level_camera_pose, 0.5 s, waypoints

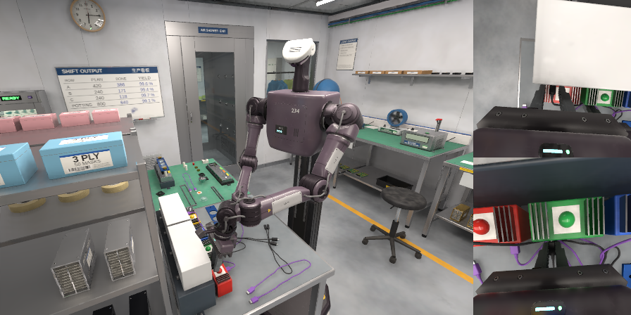R -82 756 767, -24 96 -12, -44 0 90, 12. L -90 647 610, -24 96 -12, -44 0 90, 26. Base. Camera 790, -1 36 93, 100 2 0
R480689442476596488456500590012 L477662403476596488456500590026 B500500500

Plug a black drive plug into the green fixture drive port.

R483689444475596488456500590000 L480654403476596488457500590026
